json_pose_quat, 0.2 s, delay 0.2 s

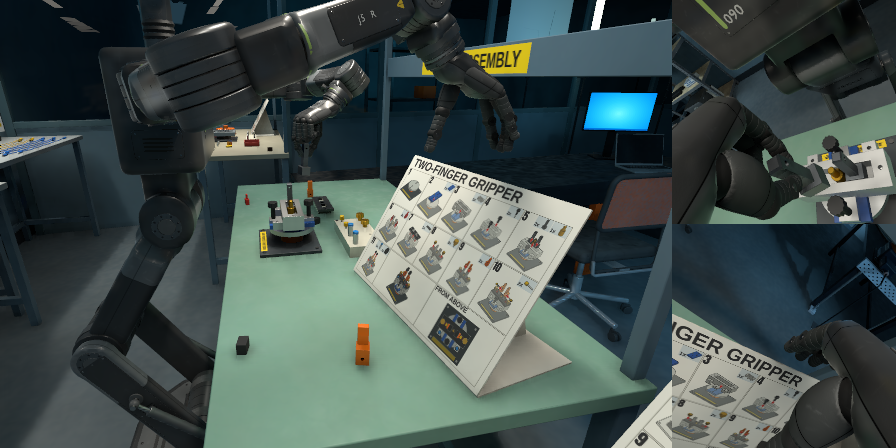R 510 -420 329, 0 0 -100, 100 0 0, 96, tips 15 -12 123, 21 106 124, 4 106 125, -13 107 122, -28 104 102. L 307 13 248, -13 -5 -99, 94 31 -14, 1, tips 15 -36 124, 16 -60 125, 7 -45 63, -10 -42 56, -22 -41 51. Base. Camera 181 -995 429, 19 92 -35, 98 -20 0
{"right": {"position": [0.510, -0.420, 0.329], "rotation": [0.000, -0.707, -0.707, 0.000], "gripper": 0.096, "thumb": [0.015, -0.012, 0.123], "index": [0.021, 0.106, 0.124], "middle": [0.004, 0.106, 0.125], "ring": [-0.013, 0.107, 0.122], "little": [-0.028, 0.104, 0.102]}, "left": {"position": [0.307, 0.013, 0.248], "rotation": [0.040, -0.583, -0.810, 0.059], "gripper": 0.001, "thumb": [0.015, -0.036, 0.124], "index": [0.016, -0.060, 0.125], "middle": [0.007, -0.045, 0.063], "ring": [-0.010, -0.042, 0.056], "little": [-0.022, -0.041, 0.051]}, "base": [0.000, 0.000, 0.000]}

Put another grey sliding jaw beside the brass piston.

{"right": {"rotation": [0.000, -0.707, -0.707, -0.001]}, "left": {"position": [0.272, -0.027, 0.182], "rotation": [0.062, -0.698, -0.711, 0.068], "gripper": 0.000, "thumb": [0.016, -0.050, 0.119], "index": [0.018, -0.046, 0.120], "ring": [-0.011, -0.042, 0.056], "little": [-0.021, -0.041, 0.052]}}
